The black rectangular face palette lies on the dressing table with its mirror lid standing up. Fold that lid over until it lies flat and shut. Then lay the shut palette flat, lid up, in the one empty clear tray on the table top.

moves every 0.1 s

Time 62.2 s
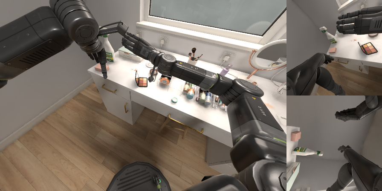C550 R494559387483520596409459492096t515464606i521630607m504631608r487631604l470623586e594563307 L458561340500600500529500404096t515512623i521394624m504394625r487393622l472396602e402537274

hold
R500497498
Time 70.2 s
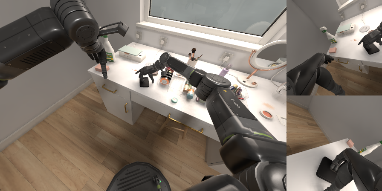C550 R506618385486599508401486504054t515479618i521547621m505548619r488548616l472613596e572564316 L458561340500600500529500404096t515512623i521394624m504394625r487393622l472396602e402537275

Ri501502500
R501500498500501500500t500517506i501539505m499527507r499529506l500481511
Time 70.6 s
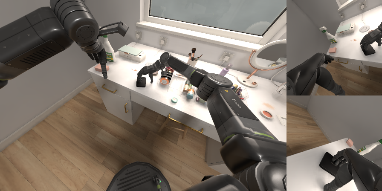C550 R506617385487599507401486505069t515490622i522578627m504570626r487571623l472600604e572563315 L458561340500600500529500404096t515512623i521394624m504394625r487393622l472396602e402537274

R499484498498514501500t500496499i497543490m500538498r501534499l500506496
R500483498497521501500t500488495i500513494m500526494r500525494l500510494
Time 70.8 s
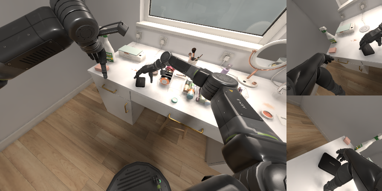C550 R506614384487599507403486518096t515489623i520620617m504602626r487600623l472604602e576562314 L459561340500600500529500404096t515512623i521394624m504394625r487393622l472396602e402537274

R500489499496528502500i501496501m500515495r500517494
R499496499496533503500i501494503r500510496e521481495
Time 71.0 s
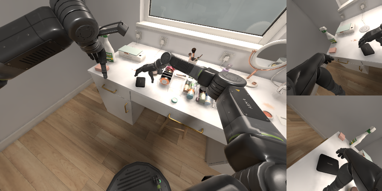C550 R507613385487599507409485538096t515482620i521616618m504612622r487612618l472610598e581560313 L459561340500600500529500404096t515512623i521394624m504394625r487393622l472396602e402537274

R499499498496532503500i501496502m500503499l500502499e515475497
R499498498496530502500
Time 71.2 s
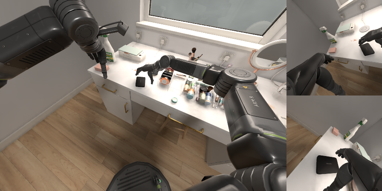C550 R507613384487599507420485558096t515481619i521614620m504613621r487614618l472611598e584554312 L458561340500600500529500404096t515512623i521394624m504394625r487393622l472396602e402537274

R499498498496529502500
R499498498496528503500e499485501
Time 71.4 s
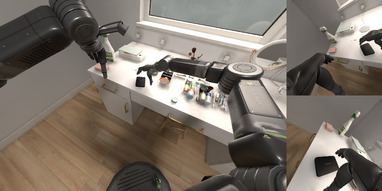C550 R506612384487599507433486573096t515481619i521613620m504614621r488614618l472610598e585549312 L459561340500600500529500404096t515512623i521394624m504394625r487393622l472396602e402537274

R499499498496528503500e499499500
R499499499496529502500e497513501
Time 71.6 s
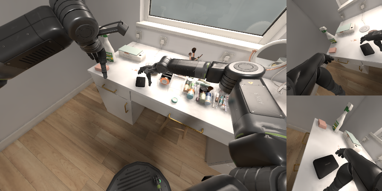C550 R506613384486599507448487584096t515481619i521613620m504614621r488614618l472610598e585548312 L459561340500600500529500404096t515512623i521394624m504394625r487393622l472396602e402537274

R499498500497528501500e494519502
R496498503497525499500
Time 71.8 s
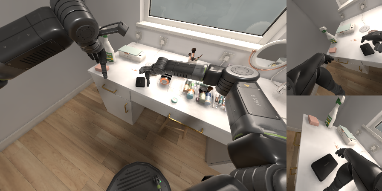C550 R506613384487599507465489593096t515481619i521613620m504614621r488614618l472610598e585552312 L459561340500600500529500404096t515512623i521394624m504394625r487393622l472396602e402537274

R493497506497521496500
R491497506497517494500
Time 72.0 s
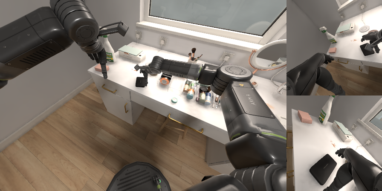C550 R505612386491599506479492597096t515481619i521613620m504614621r488614618l472610598e581553314 L458561340500600500529500404096t515512623i521394624m504394625r487393622l472396602e402537274

R492498505498512494500
R495498503499506496500
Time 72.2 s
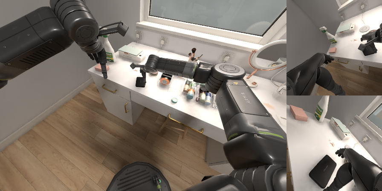C550 R504612387495600505486494599096t515481619i521613620m504614621r488614618l472610598e576552316 L459561340500600500529500404096t515512623i521394624m504394625r487393622l472396602e402537274

hold
hold
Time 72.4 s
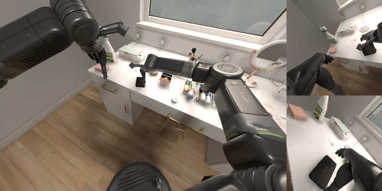C550 R504612387496600505486494599096t515481619i521613620m504614621r488614618l472610598e574552316 L459561340500600500529500404096t515512623i521394624m504394625r487393622l472396602e402537274

hold
R498500499500500500500
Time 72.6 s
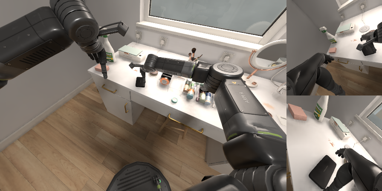C550 R504612387496600505486494599096t515481619i521613620m504614621r488614618l472610598e574552316 L459561340500600500529500404096t515512623i521394624m504394625r487393622l472396602e402537274

R491503499500503500500
R483507498500506500500
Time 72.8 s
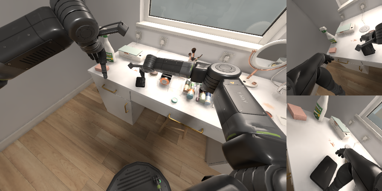C550 R501613387496600505489495599096t515481619i521613620m504614621r488614618l472610598e573552316 L458561340500600500529500404096t515512623i521394624m504394625r487393622l472396602e402537274

R482511498500507500500
R486514498500505500500
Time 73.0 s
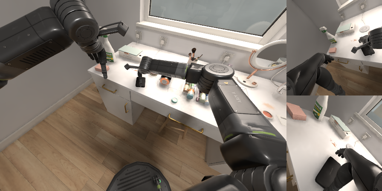C550 R498616387496600505493495600096t515481619i521613620m504614621r488614618l472610598e569554317 L459561340500600500529500404096t515512623i521394624m504394625r487393622l472396602e402537274

R493515498
R498513498
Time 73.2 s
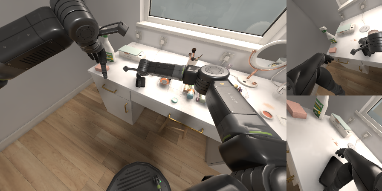C550 R497619387496600505494495600096t515481619i521613620m504614621r488614618l472610598e566556318 L459561340500600500529500404096t515512623i521394624m504394625r487393622l472396602e402537274

R500507499
hold
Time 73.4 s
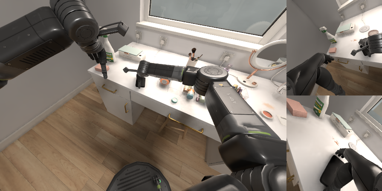C550 R497621387496600505494495600096t515481619i521613620m504614621r488614618l472610598e566557318 L459561340500600500529500404096t515512623i521394624m504394625r487393622l472396602e402537274

hold
R500499499
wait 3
R501499500
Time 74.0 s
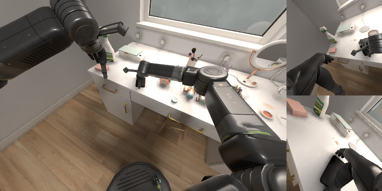C550 R497621387496600505494495600096t515481619i521613620m504614621r488614618l472610598e566557318 L459561340500600500529500404096t515512623i521394624m504394625r487393622l472396602e402537274

hold
hold
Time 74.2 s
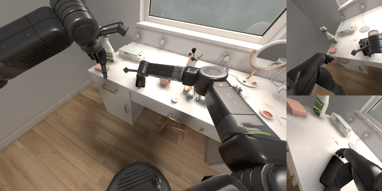C550 R497621387496600505494495600096t515481619i521613620m504614621r488614618l472610598e566557318 L459561340500600500529500404096t515512623i521394624m504394625r487393622l472396602e402537274

hold
Ri500492503m500492502r499492503l499495504
Rl498495504
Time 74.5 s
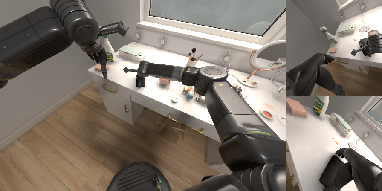C550 R497621387496600505494495600096t515481619i521612621m504612622r487613618l472609599e566557318 L459561340500600500529500404096t515512623i521394624m504394625r487393622l472396602e402537274

Ri500492503m500492502r499492503l498495504
Ri500492502m500492501r500492502l500495503
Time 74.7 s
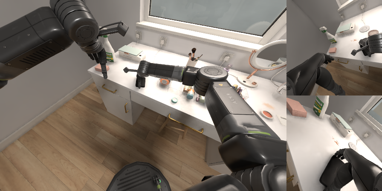C550 R497621387496600505494495600096t515481619i521606623m504606623r487606620l470605602e566557318 L459561340500600500529500404096t515512623i521394624m504394625r487393622l472396602e402537274

Ri500492502m500492501r500492502
Ri500492502m500492501r501492502l501495503
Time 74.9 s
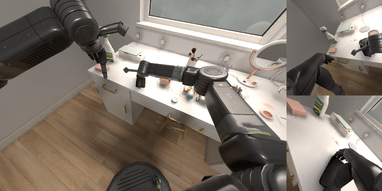C550 R497621387496600505494495600096t515480619i521602624m504602624r487603621l470602604e566557318 L459561340500600500529500404096t515512623i521394624m504394625r487393622l472396602e402537274

Ri500492502m500492501r501492501l501495502
Rt500501501i500492501m500492500l501496502
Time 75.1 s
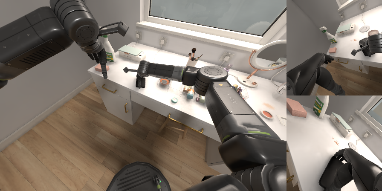C550 R497621387496600505494495600096t515479618i521599625m504598624r487597623l471598606e566557318 L459561340500600500529500404096t515512623i521394624m504394625r487393622l472396602e402537274

Ri500492501m500492500r500496500l501497501
Ri500494501m499492500r500496500l501497501
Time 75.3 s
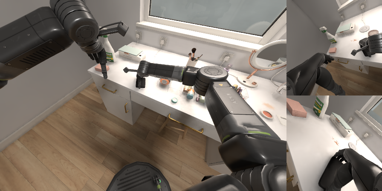C550 R497621387496600505494494600096t515478618i521596625m504595624r488594623l472596606e566557318 L459561340500600500529500404096t515512623i521394624m504394625r487393622l472396602e402537274

Rt500504502i500496501r499495500
Rt499505502l501497501
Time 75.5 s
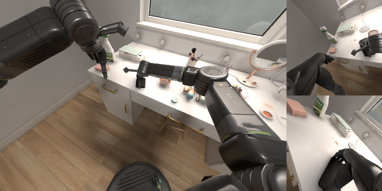C550 R497621387496600505494495600096t516477618i522596625m504594624r487593623l472594607e566557318 L459561340500600500529500404096t515512623i521394624m504394625r487393622l472396602e402537274

Rr500495500
R500496499
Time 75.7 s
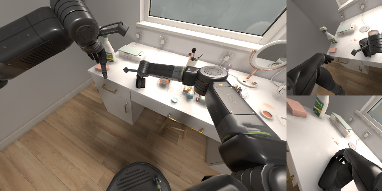C550 R497621387496600505494495600096t516477618i521596625m503594624r487592622l473592608e566557318 L459561340500600500529500404096t515512623i521394624m504394625r487393622l472396602e402537274

R500488499
R500476499
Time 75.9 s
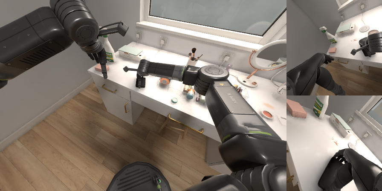C550 R497618387496600505494495600096t516477618i521596625m503594624r487592622l473592608e566556317 L459561340500600500529500404096t515512623i521394624m504394625r487393622l472396602e402537274

R500462499
R503454498500501500500
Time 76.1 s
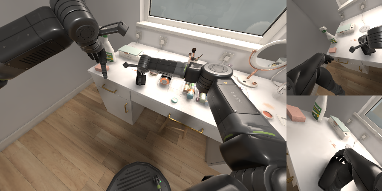C550 R497613387496600505494495600096t516477618i521596625m503594624r487592622l473592608e567554317 L459561340500600500529500404096t515512623i521394624m504394625r487393622l472396602e402537274

R510451498500502500500
R524460496500504500500e520480496
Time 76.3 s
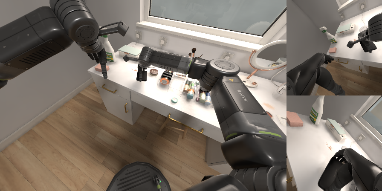C550 R500601387496600505496495600096t516477618i521596625m503594624r487592622l473592608e570550317 L459561340500600500529500404096t515512623i521394624m504394625r487393622l472396602e402537274

R538475495500507500500e528485493
R549488494500508500500e536493489
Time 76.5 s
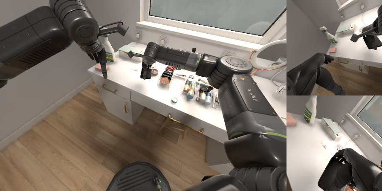C550 R508597386496600506502494600096t516477618i521596625m503594624r487592622l473592608e575546316 L459561340500600500529500404096t515512623i521394624m504394625r487393622l472396602e402537274

R553495494500509500500e537498487
R554498493500509500500e537500485
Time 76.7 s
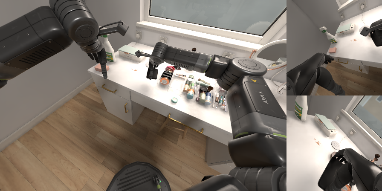C550 R517597385496600506506494600096t516477618i521596625m503594624r487592622l473592608e583545313 L459561340500600500529500404096t515512623i521394624m504394625r487393622l472396602e402537274

R553499493500509499500e534501484
R554498493500509499500e534501482
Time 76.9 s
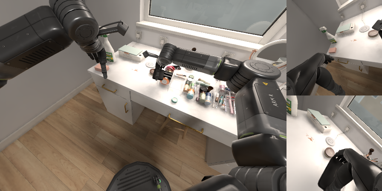C550 R530597383497600507514494599096t516477618i521596625m503594624r487592622l473592608e591545309 L459561340500600500529500404096t515512623i521394624m504394625r487393622l472396602e402537274

R554498493499509500500e532501481
R554499493499509500500e530501480
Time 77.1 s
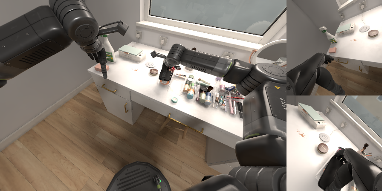C550 R541597382497600506520495598096t516477618i521596625m503594624r487592622l473592608e598545305 L458561340500600500529500404096t515512623i521394624m504394625r487393622l472396602e402537274

R553498493500509500500e528501479
R550501493500508499500e526502479
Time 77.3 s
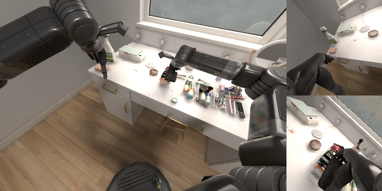C550 R552597381498600507526494596096t516477618i521596625m503594624r487592622l473592608e604546301 L458561340500600500529500404096t515512623i521394624m504394625r487393622l472396602e402537274

R546507493500508499500e522504481
R535514495500506500500e515505486
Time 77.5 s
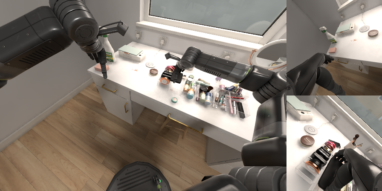C550 R561599380498600506531494595096t516477618i521596625m503594624r487592622l473592608e608546297 L458561340500600500529500404096t515512623i521394624m504394625r487393622l472396602e402537274

R519518497500504500500
R507517498
